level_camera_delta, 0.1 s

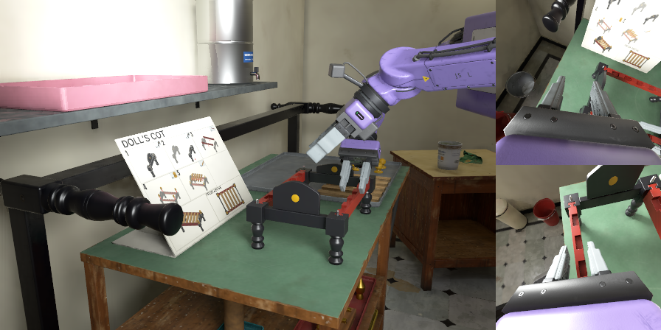R 252 308 996, -30 72 -63, -90 1 44, 36. L 133 178 814, -69 71 16, 22 0 98, 50. Base. Camera 1204, 0 25 97, 100 1 0

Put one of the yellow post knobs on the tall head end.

R509462537507507490512 L500500500 B500500500
